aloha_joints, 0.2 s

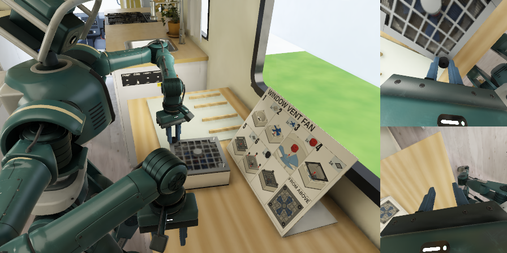R joints 81 98 -71 128 -82 96 -58, 294 -397 1028, 0 2 -100, -100 2 0, 43. L joints 90 28 -95 118 88 -86 -160, 354 59 958, -1 0 -100, -94 -35 1, 23. Torso joints 413. Base. Camera 281 -722 1543, 14 81 -56, 99 -17 0
[1.574, 0.495, -1.650, 2.054, 1.544, -1.496, -2.792, 0.21, 1.414, 1.702, -1.246, 2.238, -1.433, 1.681, -1.005, 0.39, 0.413, 0.000, 0.000, 0.000]

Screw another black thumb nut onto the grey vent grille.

[1.570, 0.494, -1.651, 2.054, 1.539, -1.495, -2.878, 0.32, 1.414, 1.702, -1.245, 2.238, -1.432, 1.681, -1.006, 0.39, 0.413, 0.000, 0.000, 0.000]
